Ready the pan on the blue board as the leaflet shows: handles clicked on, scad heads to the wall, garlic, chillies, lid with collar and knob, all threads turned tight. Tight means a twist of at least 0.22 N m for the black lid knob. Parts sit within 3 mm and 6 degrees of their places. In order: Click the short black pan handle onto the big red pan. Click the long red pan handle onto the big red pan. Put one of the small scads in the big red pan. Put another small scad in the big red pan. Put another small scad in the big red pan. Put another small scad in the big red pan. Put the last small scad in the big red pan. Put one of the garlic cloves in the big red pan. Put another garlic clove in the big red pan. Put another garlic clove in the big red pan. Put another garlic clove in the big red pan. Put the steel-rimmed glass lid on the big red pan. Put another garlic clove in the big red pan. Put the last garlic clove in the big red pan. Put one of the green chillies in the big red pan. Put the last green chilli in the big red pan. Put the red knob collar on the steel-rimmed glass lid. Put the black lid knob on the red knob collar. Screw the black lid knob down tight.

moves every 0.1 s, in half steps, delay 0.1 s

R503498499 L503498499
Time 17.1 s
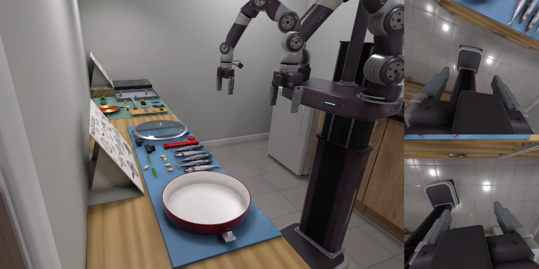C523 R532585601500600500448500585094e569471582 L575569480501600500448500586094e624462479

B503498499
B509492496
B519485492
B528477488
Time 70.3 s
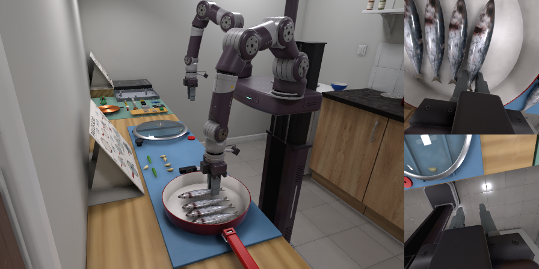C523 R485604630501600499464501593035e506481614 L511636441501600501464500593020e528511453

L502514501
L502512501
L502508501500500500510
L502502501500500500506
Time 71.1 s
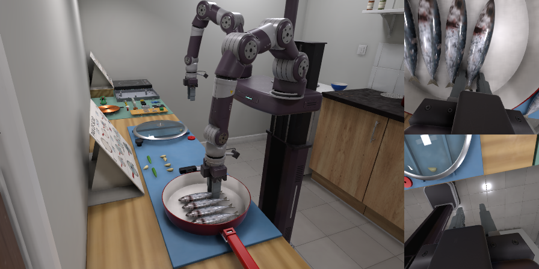C523 R485604630501600499464501593035e506481614 L511639441501600500463500593026e527514452

hold
hold
L502478501
L502456507
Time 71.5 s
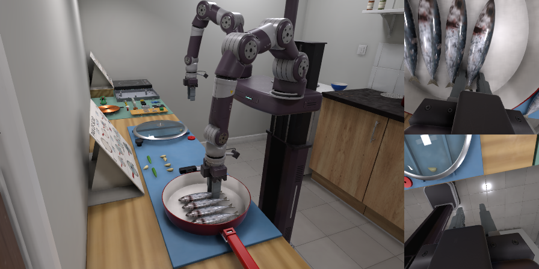C523 R485604630501600499464501593035e506481614 L512639441501600500463500593026e527514452

L502436534
L504430566500500500506
L504448598
L505476620
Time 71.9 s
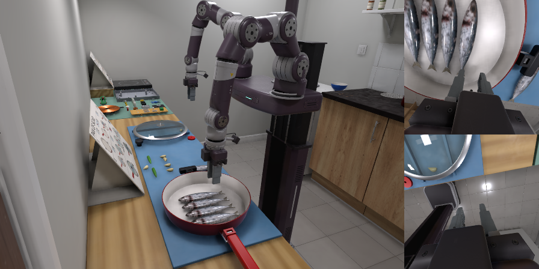C523 R485604630501600499464501593035e506481614 L512626450500600499463501593032e529503459

L505496632503502499500
L505504632
L507520628
L508538616502502501500
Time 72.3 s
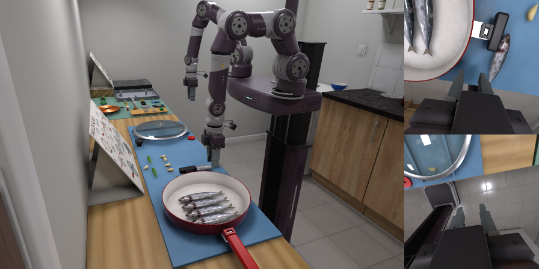C523 R485604630501600499464501593035e506481614 L512625477501600500463501593032e525499476

L505544582
L502538547
L498520518
Le551516506
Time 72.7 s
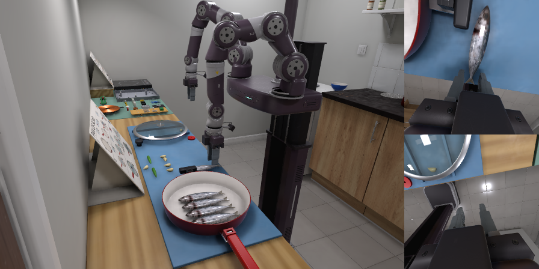C523 R485604630501600499464501593035e506481614 L514634491501600500464501593032e520506491

hold
hold
hold
hold
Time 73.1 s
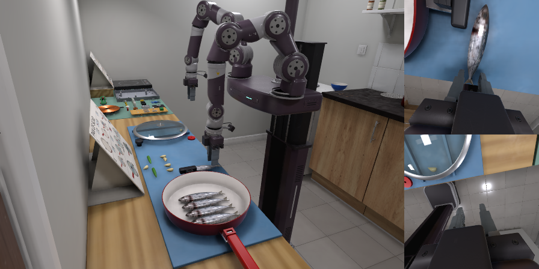C523 R485604630501600499464501593035e506481614 L513634492501600500464500593032e521507491

L503508499
L503518499
L503526499
L503528499
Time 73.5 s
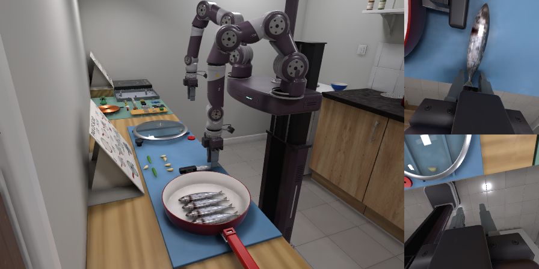C523 R485604630501600499464501593035e506481614 L513637492501600500464500593032e521509491

L503520499500500500500
L502508501500500500482
hold
L503500499
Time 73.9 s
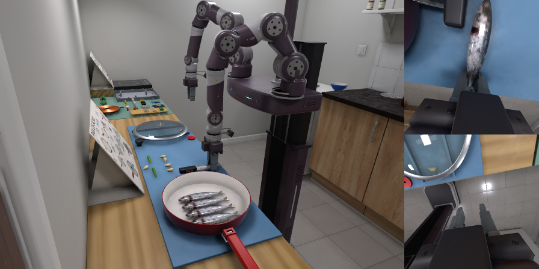C523 R485604630501600499464501593035e506481614 L513640492501600500464500593022e521513492

hold
L503496499
L503480499500500500490
L501458496
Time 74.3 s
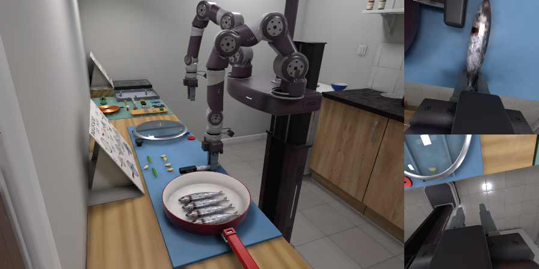C523 R485604630501600499464501593035e506481614 L513640492501600500464500593021e521513491

Re501500498 L502432488e503434490
L500416475
L496438440
L492470403
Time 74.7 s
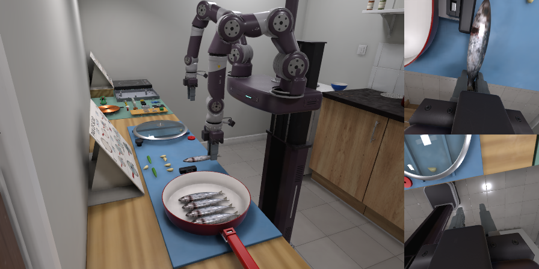C523 R485604630501600499464501593035e506481614 L512626488500600500464500593021e523501489

L489492379
L486498369
L486502374
L490506387
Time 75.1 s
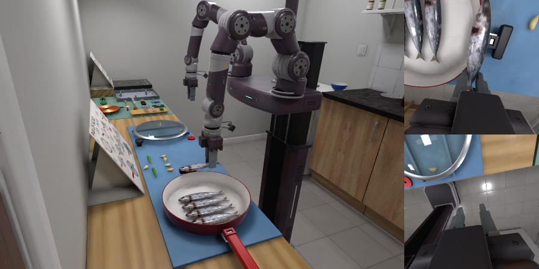C523 R485604630501600499464501593035e506481614 L509624464501600501464499593021e525498472

L496530423
L499552458
L499552483
L500536494
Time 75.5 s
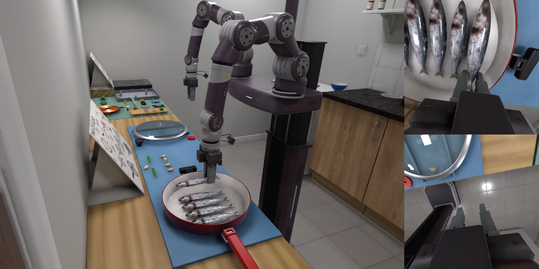C523 R485604630501600499464501593035e506481614 L508632451501600501464500593021e526506460

L503518499
hold
hold
hold
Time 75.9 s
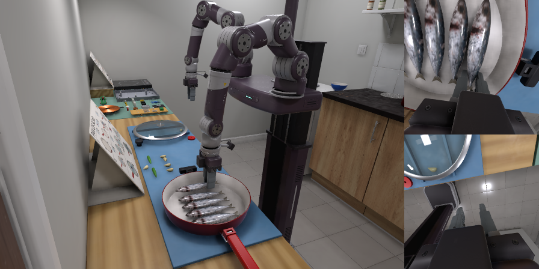C523 R485604630501600499464501593035e506481614 L508635450501600500464500593021e524510459

L501506498500502500500
L501512498500506500500
L503516499
L502516501
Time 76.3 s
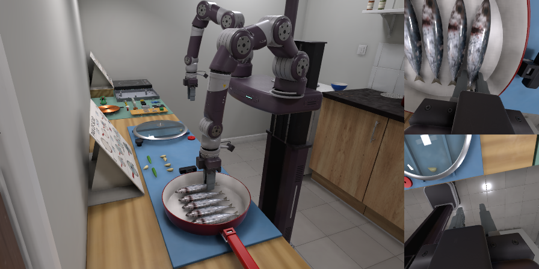C523 R485604630501600499464501593035e506481614 L508637450501600500467500594021e524512459

L502510501
L503506499499500502510
L503502499499500502506
hold
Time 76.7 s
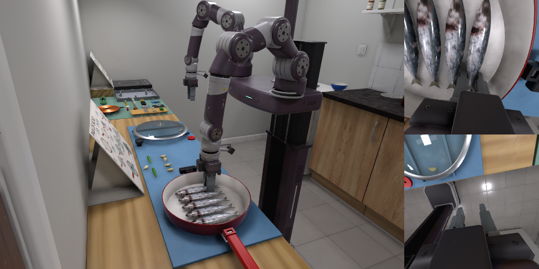C523 R485604630501600499464501593035e506481614 L508639450501600500467500594021e524514459

hold
hold
hold
hold
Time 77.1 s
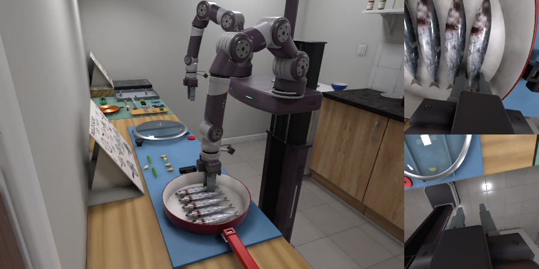C523 R485604630501600499464501593035e506481614 L508639450500600500467500594027e524514459

hold
L502472501
L499446502500502500500
L487430513500514500500
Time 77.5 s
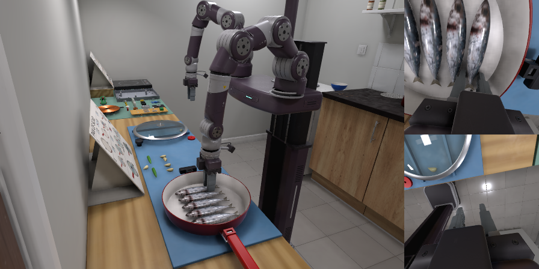C523 R485604630501600499464501593035e506481614 L508636450500600500467500594027e524512459

L471432531503532499512
L440454561501562498500
L417482587500588500500
L403498599500600500500
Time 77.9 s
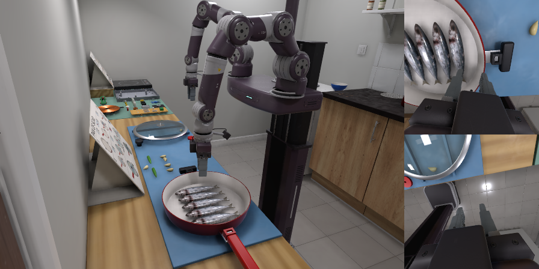C523 R486604630501600499464501593035e506481614 L499625459501600500497500600039e523502466

L400502602502606501500
L401514603502606501500
L406528600502602501500
L414538590502592501500
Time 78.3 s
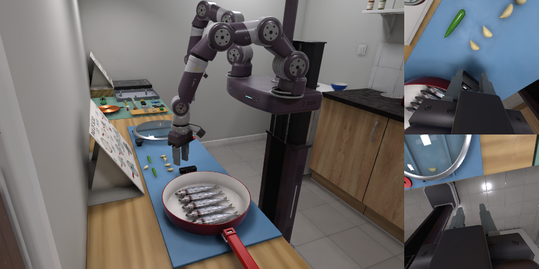C523 R485604630501600499464501593035e506481614 L478627480501600500566499575039e514507482

L427542575502578501500
L455536546501548503500
L483524520501522503500
L499510504
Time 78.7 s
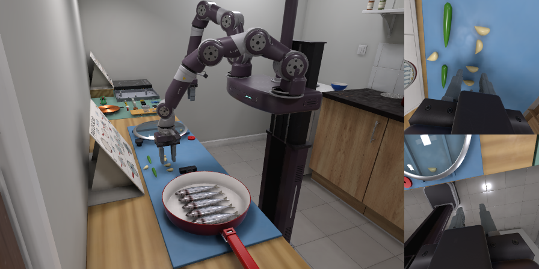C523 R485604630501600499464501593035e506481614 L465635493502600499593498538039e507521492

hold
hold
hold
L501506498
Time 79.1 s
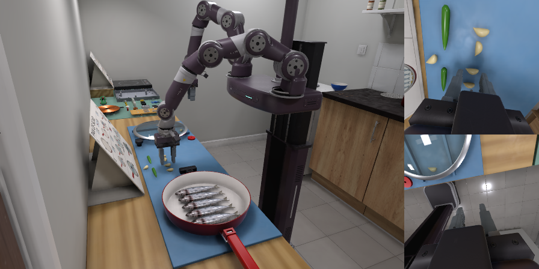C523 R485604630501600499464501593035e506481614 L465636493501600500593499537039e507522493

L501514498
L503520499
L503520499
L503514499
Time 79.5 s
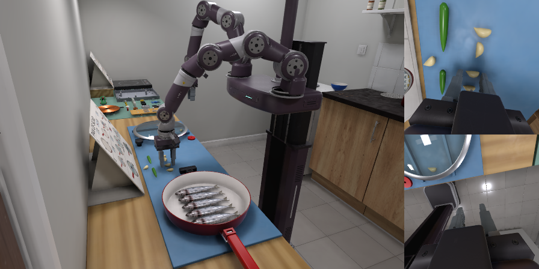C523 R485604630501600499464501593035e506481614 L465639493501600500593499537039e507525492

L503506499502500501489
L503502499
hold
hold
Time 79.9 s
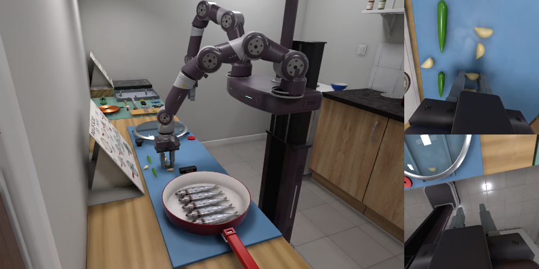C523 R485604630501600499464501593035e506481614 L465641493501600501593499537030e506527492

L503496497
L507476484500492500497
L512454464500480500500
L520428426500462500500
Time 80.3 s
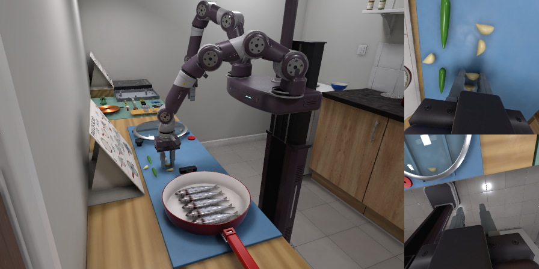C523 R485604630501600499464501593035e506481614 L466638491501600501592499540030e507525491

L529418392500444500500
L531438371500432500500
L534474368499430497500
L534492364499428497500
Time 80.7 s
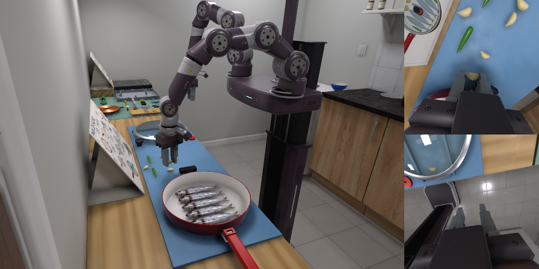C523 R486604630501600499464501593035e506481614 L471625469500600501568499573030e511512479

L535498366498428499500
L536502364498428499500
L536506364498428499500
L535518366498428499500
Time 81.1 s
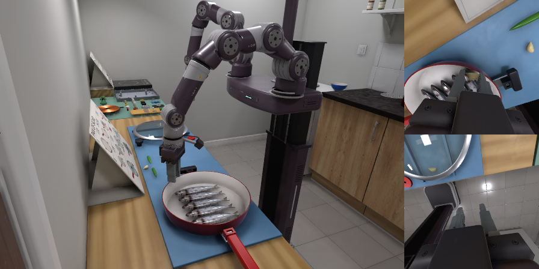C523 R485604630501600499464501593035e506481614 L477625442500600501524499597030e516513462

L535530366498428499500
L531540378498434499500
L528540395498444499500
L520532431497464501500
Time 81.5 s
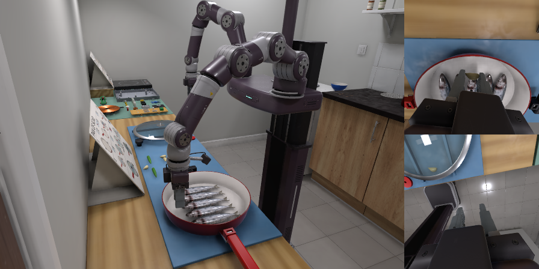C523 R485604630501600499464501593035e506481614 L483632416501600502476499597030e521523447

L511520466497482501500
hold
hold
hold
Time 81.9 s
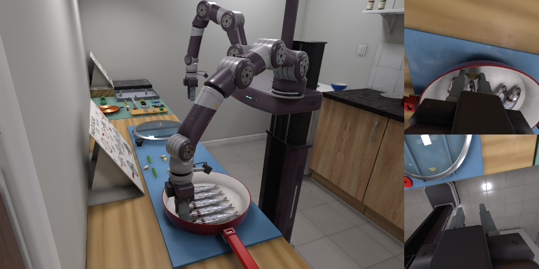C523 R485604630501600499464501593035e506481614 L485636409501600501464499593030e524531442

hold
L501506498
L501512498
L500516500
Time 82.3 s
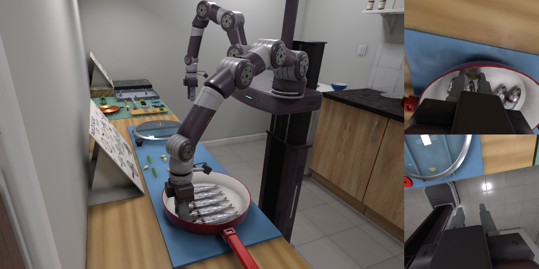C523 R485604630501600499464501593035e506481614 L485637409501600501464499593030e524531442

L500514500
L502512501
L502506501499500502503
hold
